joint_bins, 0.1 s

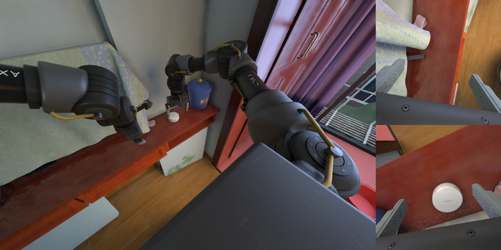R joints 99 37 -114 77 -71 8 140, 613 -365 98, 7 -1 -100, 16 99 0, 110. L joints 123 -11 -117 102 -51 -3 -74, 513 -96 218, 44 -19 -88, -88 9 -46, 110. Torso joints 682. Camera 113 -50 612, 53 -42 -73, -62 -79 0

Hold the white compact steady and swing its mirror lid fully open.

125 121 126 113 129 135 121 255 118 128 131 133 125 105 169 255 128
